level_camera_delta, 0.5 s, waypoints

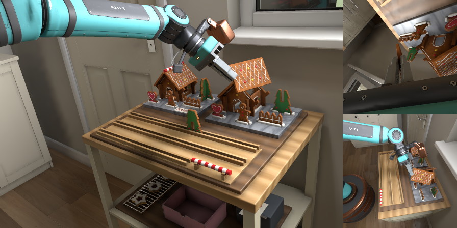R 133 295 835, 69 71 -16, -37 53 76, 6. Camera 482, -5 42 90, 99 13 0

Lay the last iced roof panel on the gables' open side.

R534533533485461487500
